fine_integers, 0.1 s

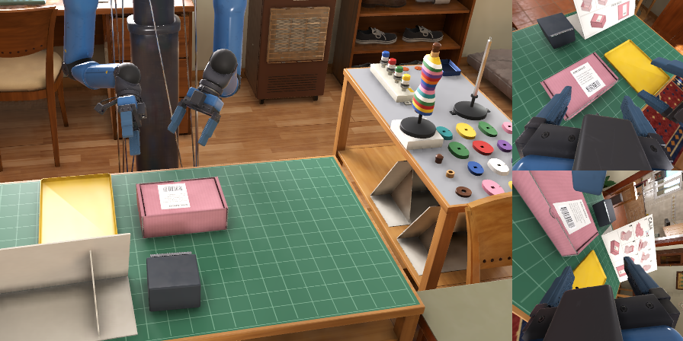R 460 -134 170, 88 -5 -47, 45 -20 87, 93. L 503 15 209, 49 -52 -70, -73 -68 0, 94. Base. Camera 2059 -242 1190, -79 23 -57, 24 97 6
46024,-13441,17046,17451,13819,10006,9341,50284,1483,20892,24214,-10501,10158,9351,0,0,0

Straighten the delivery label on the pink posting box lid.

done
